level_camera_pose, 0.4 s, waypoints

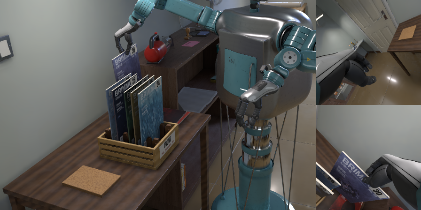R -171 441 1555, 2 100 6, -93 0 36, 0, tips 15 40 123, 20 55 125, 4 54 125. L 243 529 1003, -15 99 -9, 85 17 50, 25, tips 15 -27 124, 22 -67 125, 4 -67 125. Base. Camera 842, -3 41 91, 100 6 0
R457610639502600506407500536000t500500500i500500500m500500500 L561632501485599491585517550025t500500500i500500500m500500500 B500500500

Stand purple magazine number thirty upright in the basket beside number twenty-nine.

R442611608501600505407499536000t498514494i500491497m500493497 L561632501485599491585517550024t500499500
